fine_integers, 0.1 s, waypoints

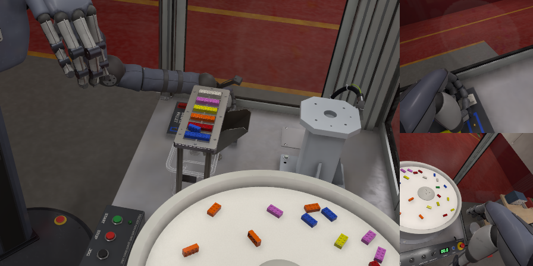R 609 -13 1382, 0 0 -100, 100 0 0, 96, tips 15 -12 123, 21 106 124, 4 106 125, -13 107 122, -28 104 102. L 269 758 739, 35 27 -90, 61 -79 0, 0, tips 18 -39 105, 19 -55 106, 6 -43 74, -10 -40 66, -21 -39 59. Base. Camera 1146 -297 1721, -55 56 -62, 68 73 6
60935,-1293,138170,-22201,-22210,-30,9600,1495,-1202,12307,2111,10563,12424,395,10632,12533,-1254,10667,12163,-2815,10435,10224,26899,75843,73880,-27676,-9346,-6490,0,1764,-3906,10504,1889,-5503,10646,614,-4348,7435,-981,-3989,6629,-2147,-3889,5950,0,0,0

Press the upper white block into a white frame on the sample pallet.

61032,-988,138124,-22208,-22217,-2,9600,1492,-1200,12307,2112,10562,12425,393,10631,12533,-1256,10666,12164,-2816,10434,10224,26884,75791,72842,-27715,-9376,-6420,38,1883,-4560,10191,1993,-4836,10334,614,-4348,7185,-981,-3989,6379,-2047,-3889,5650,-3,3,2
